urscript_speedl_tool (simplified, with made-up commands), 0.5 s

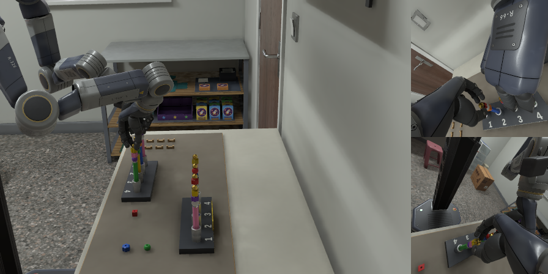R -219 524 1188, 0 100 0, -70 0 71, 17, tips 15 31 124, 24 63 125, 6 63 125, -10 41 66, -21 39 59. L -220 524 1299, 0 100 0, -97 0 -26, 17, tips 15 -30 124, 24 -63 126, 6 -63 125, -10 -40 66, -21 -39 59. Base. Camera 1462, -1 39 92, 100 3 0

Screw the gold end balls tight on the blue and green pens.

right: speedl(in_tool([-0.005, 0.003, 0.002, 0.00, 0.00, 0.12]), a=5)
right: rq_move(255)
right: set_thumb([0.000, 0.019, 0.000])
right: set_index([0.000, -0.022, 0.000])
right: set_middle([0.000, -0.014, 0.000])
right: set_ring([0.000, 0.000, 0.000])
right: set_little([0.000, 0.000, 0.000])
left: speedl(in_tool([-0.002, 0.000, 0.000, 0.00, 0.00, 0.12]), a=5)
left: rq_move(242)
left: set_thumb([0.000, -0.005, 0.000])
left: set_index([0.000, 0.022, 0.000])
left: set_middle([-0.002, 0.007, 0.001])
left: set_ring([0.000, 0.000, 0.000])
left: set_little([0.000, 0.000, 0.000])
set_base([0.000, 0.000, 0.000])
